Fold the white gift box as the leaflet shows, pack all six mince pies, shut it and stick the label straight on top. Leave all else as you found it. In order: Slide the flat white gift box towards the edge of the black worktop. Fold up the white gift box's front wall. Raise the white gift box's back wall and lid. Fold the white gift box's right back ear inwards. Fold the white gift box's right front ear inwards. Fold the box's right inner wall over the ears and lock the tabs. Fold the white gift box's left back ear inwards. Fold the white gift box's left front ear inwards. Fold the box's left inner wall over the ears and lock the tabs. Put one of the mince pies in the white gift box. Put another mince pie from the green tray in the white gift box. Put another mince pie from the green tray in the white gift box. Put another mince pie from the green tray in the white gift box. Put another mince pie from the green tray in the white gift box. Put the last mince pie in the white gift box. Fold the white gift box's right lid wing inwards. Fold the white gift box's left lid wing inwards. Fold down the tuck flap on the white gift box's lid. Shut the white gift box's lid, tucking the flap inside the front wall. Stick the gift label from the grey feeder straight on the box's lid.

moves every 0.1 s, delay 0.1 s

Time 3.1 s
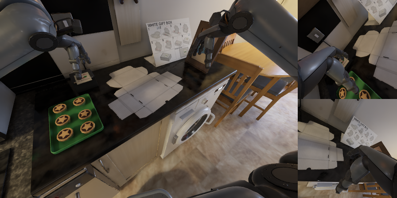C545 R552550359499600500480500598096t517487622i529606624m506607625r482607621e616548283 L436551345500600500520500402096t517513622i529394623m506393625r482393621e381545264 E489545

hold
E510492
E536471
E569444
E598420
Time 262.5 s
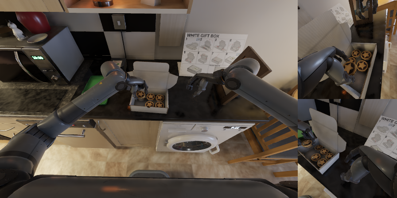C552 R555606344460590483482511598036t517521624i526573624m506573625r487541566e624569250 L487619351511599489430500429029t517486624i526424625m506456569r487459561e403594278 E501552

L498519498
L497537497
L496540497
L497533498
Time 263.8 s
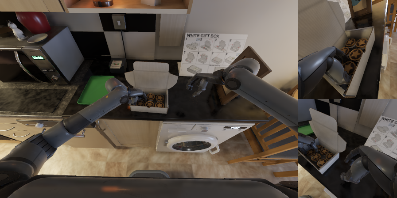C552 R555606344460590483482511598036t517521624i526573624m506573625r487541566e624569250 L486640350511599489430500429029t516486624i526424625m506456569r487459561e403600272 E501552

Lt500502500i500499500
Lt500502500i500498500
Lt500503500i500498500
Lt500505500i500494500m500500501r500500501
Lt501504500m500500503r500501503
Lt501502500m500500504r500501504
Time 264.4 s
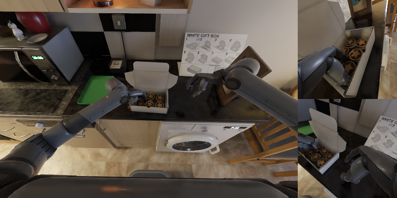C552 R555606344460590483482511598036t517521624i526573624m506573625r487541566e624569250 L486640350511599489430500429035t516490624i527420625m506456569r487459562e403600271 E501552

Lm500500504
L499498500r500500502
L498486501m500500502
L497471503r500500501
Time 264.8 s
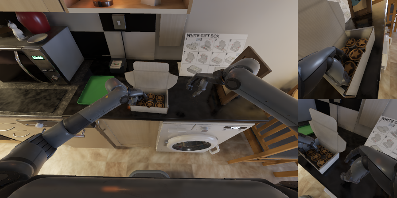C552 R555606344460590483482511598036t517521624i526573624m506573625r487541566e624569250 L485640350511599489430500429039t517492624i527417625m506456574r487460565e403600271 E501552

L494461505
L489458505500502500500
L478461501500507501500
L467466496500512501500
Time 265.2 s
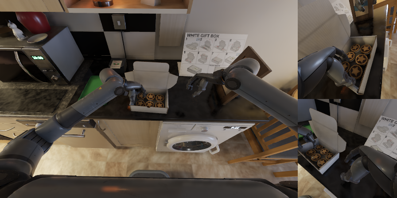C552 R555606344460590483482511598036t517521624i526573624m506573625r487541566e624569250 L482625352511599489429501430039t517492624i527416625m506456575r487460566e400595275 E501552

L459471492500516500500
L458476491500517500500
L472486494500511501500
L489495498
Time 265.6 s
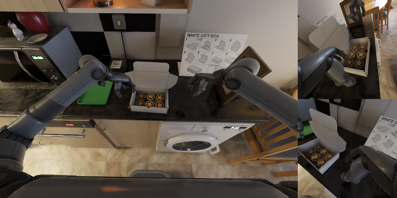C552 R555606344460590483482511598036t517521624i526573624m506573625r487541566e624569250 L467612349508599489416501446039t517492624i527416625m506456575r487460566e391585272 E501552

L498500500499501500500
hold
hold
hold
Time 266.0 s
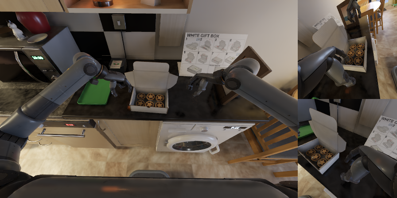C553 R555606344460590483482511598036t517521624i526573624m506573625r487541566e624569250 L463610348507599488414500449039t517492624i527416625m506456575r487460566e389584272 E501552

L500500499
hold
Li500499500m500500501
Lt500505500i501493501m500499511
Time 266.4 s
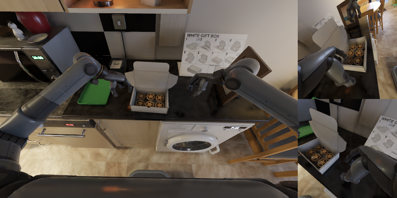C552 R555606344460590483482511598036t517521624i526573624m506573625r487541566e624569250 L464610348507599488414500449039t517492624i527416625m506456575r487460566e390584272 E501552

Lt500512500i501487500m500489531
Lt500518499i502481499m500461545
Lt500516498i501487499m500441536
Lm500456517
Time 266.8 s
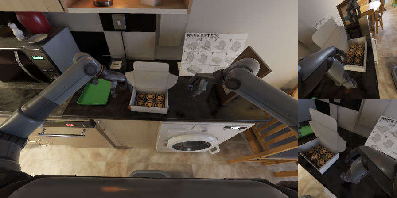C552 R555606344460590483482511598036t517521624i526573624m506573625r487541566e624569250 L464610348507599488414500449063t516504624i528403625m506444608r487460566e389584272 E501552

Li500497499m500475501
Lm500489499
hold
Re497511499
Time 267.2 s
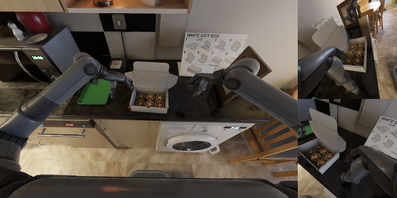C552 R555606344460590483482511598036t517521624i526573624m506573625r487541566e624569250 L464610348507599488414500449096t516512622i529397624m506396625r487460566e389584272 E501552

Re491527500
Re486537499
Re483539500
Re480538501
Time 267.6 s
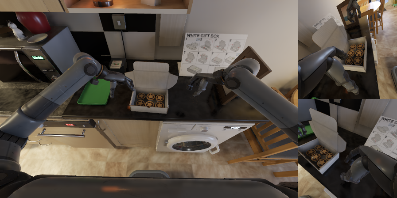C552 R555606344460590483482511598036t517521624i526573624m506573625r487541566e620579250 L464611348507599488414500449096t516512622i529396624m506393625r487460566e389584272 E501552

R500500500e478536502
Re475534503
R500500500e472533505
R500500500e470530506
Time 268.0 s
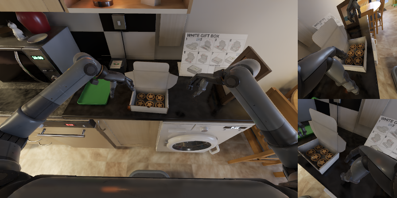C552 R555606344460590483482511598036t517521624i526573624m506573625r487541566e611595251 L464610348507599488414500449096t516512622i529396624m506393625r487460566e389584272 E501552

R500500500e468528506
Re467525507
Re477516505
R500500500
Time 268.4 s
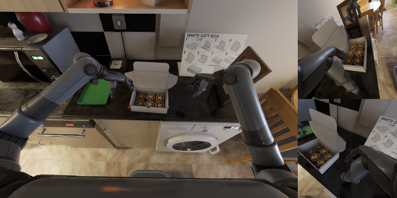C552 R555606344460590483482511598036t517521624i526573624m506573625r487541566e597607254 L464611348507599488414500449096t516512622i529396624m506393625r487460566e389584272 E501552

hold
hold
hold
R500500505502505507500 L495503500504502502500t500499500i500501500m500502500
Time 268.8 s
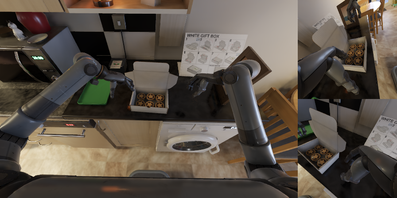C552 R555606344460590483482511598036t517521624i526573624m506573625r487541566e594608254 L464611348507599488414500449096t516512622i529396624m506393625r487460566e389584272 E501552

R499499511503510513500 L491506501507504503500t500494502i499506501m500507500
R499499513503511515500 L494506500507506502500t500488502i499510500m500512500
R500500513503511515500 L501504499505506501500t500484501i499508499m500512500
R500500513504511515500 L505503500505506501500m500512500
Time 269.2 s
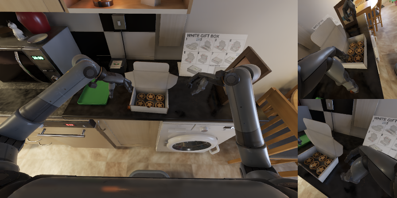C552 R554605349445583491492506600036t517521624i526573624m506573625r487541566e590612252 L461613349504600495411501454088t516507624i528405627m506400625r487460566e388584270 E501552

R500500513504511516500 L506503500505507500500t500491499i499506499m500512500
R499500512503511516500 L506503499504507500500t500490500i499510500m500512500
R497500512503511515500 L505503499504506500500t500487500i499511500m500512500
R496501512504511515500 L505503500505506500500t500488500i499511500m500512500
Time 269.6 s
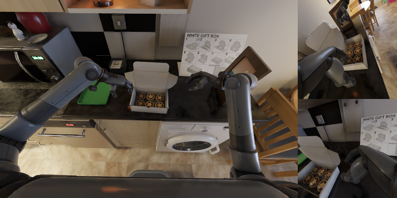C552 R553605355427568505508501600036t517521624i526573624m506573625r487541566e582616249 L463614349503600502407504463060t517492623i527414625m506416625r487460566e389585270 E501552

R495502512504511515500 L505503500504506501500t500491500m500505500
R494502511504511515500 L505503499504506501500t500498500i499505500m500505500
R493503511505511515500e485506487 L505503499504507500500t500498500i500504500
R491503511505511515500e493504486 L504503499504507500500m500503499
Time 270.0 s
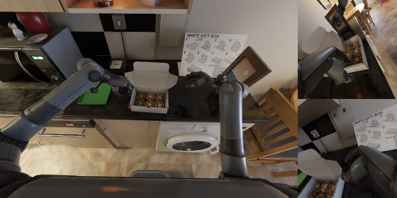C552 R551605361416549522524499597036t517521624i526573624m506573625r487541566e572620245 L466615349503600508404505472038t517480624i526425625m506426625r487460566e389586270 E501552

R490503511505510514500e493503488 L504503500505506500500t501491499i500505499m500505499r500500498
R484504510504507510500e492502493 L505503499505506500500t500499500i500501500m500499500r500500501
R478507509502505506500e495501496 L505503499504506500500m500499500r500500501
R477506508e500500500 L505503500504506501500
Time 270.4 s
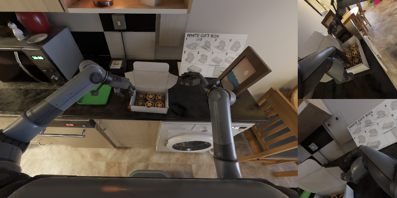C552 R546605366412530536537499593036t517521624i526573624m506573625r487541566e569621241 L468617349504599515402506482029t517475623i526430624m506430624r487460566e390587270 E501552

R481505506500501501500t500503500i500498500m500497500e503500502 L505503500505507501500i500499500
R490503503t500505500i500496500m500495500e503500501 L505503499505507500500
Ri500496500m500495500 L505504499504506500500
Rt500504500i500496500m500495500 L505503499504506500500
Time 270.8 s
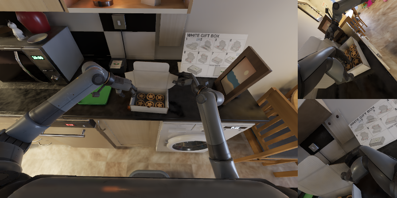C553 R538607369412527539540499592032t517523624i526572624m506571625r487541566e570621241 L470618349505598521400506493033t517478624i526428625m506429624r487459567e391587270 E501552

Rt500504500i500496500m500495500 L505503500504506500500
R499500500t500504500i500496500m500495500 L504504500504506500500
Rt500504500i500496500m500494500 L504505500504506501500
Rt500504500i500496500m500494500 L504510501503505501500
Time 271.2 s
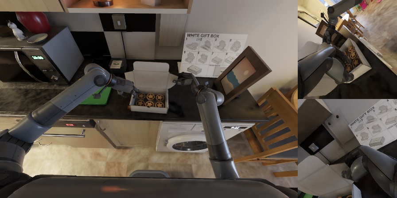C552 R538607369412527538540499592021t517528624i525566624m506564625r487541566e570621241 L472619349507596527400506503033t517478624i526428625m506429624r487459567e391588270 E501552

Rt500504500i500496500m500494500 L503516503503504500500
Rt500504500i500496500m500494500 L502524505
Rt500504500i500496500m500494500 L501528506
Rt500504500i500496500m500494500 L501521505
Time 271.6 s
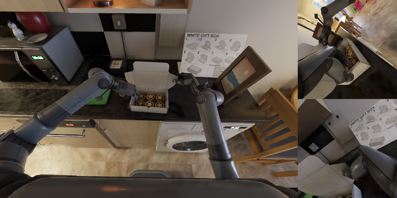C552 R538607369412527538540499592010t517533624i525562624m506557625r487541566e570621241 L473627350508595530401505509033t517478624i526428625m506429624r487459567e393590271 E501552

Rt500505500i500495500 L500511503
Rt499500500i500495500m500499499 L500504501
Ri500495500
Rt500502499m500497499
